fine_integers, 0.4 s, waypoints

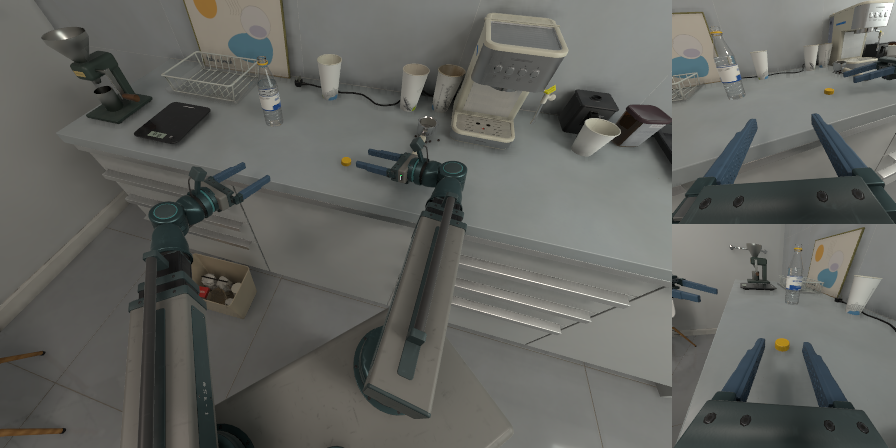R 520 -399 50, 87 44 -21, 45 -89 -1, 55. L 605 -94 57, 46 -87 -17, -88 -47 0, 80. Camera 26 -36 552, 53 -28 -80, -47 -88 0
52012,-39896,4959,-21746,-5107,-17631,5500,60515,-9365,5713,17168,-10327,14388,8000

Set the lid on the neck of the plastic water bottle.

57470,-36939,1644,-23173,-5508,-16094,5500,60510,-9381,5744,17190,-10340,14374,8000
